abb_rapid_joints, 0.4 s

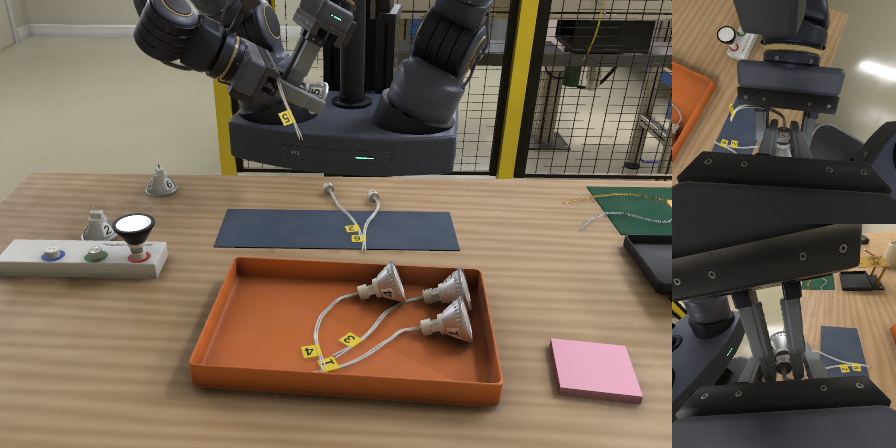R joints 2 39 16 88 31 73 70, 434 14 152, -36 79 -50, 91 40 -3, 48. L joints -15 20 18 102 -12 45 -29, 446 -12 180, 24 -42 -87, -90 -44 -4, 16. Torso joints 409. Camera 1336 219 450, -86 -16 -48, -18 98 0
T_ROB_R: MoveAbsJ [1.7,38.7,16.0,88.3,30.9,73.3,69.9], vmax, fine, tool0;
T_ROB_R: g_MoveTo 48.3;
T_ROB_L: MoveAbsJ [-15.2,19.6,17.7,101.7,-11.9,44.9,-28.5], vmax, fine, tool0;
T_ROB_L: g_MoveTo 16.2;
Set_torso [409.2];

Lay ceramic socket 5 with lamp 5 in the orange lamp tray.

T_ROB_R: MoveAbsJ [1.7,38.7,16.0,88.2,30.9,73.4,69.9], vmax, fine, tool0;
T_ROB_R: g_MoveTo 63.3;
T_ROB_L: MoveAbsJ [-15.5,19.9,17.7,101.2,-12.0,45.3,-28.3], vmax, fine, tool0;
T_ROB_L: g_MoveTo 0.2;
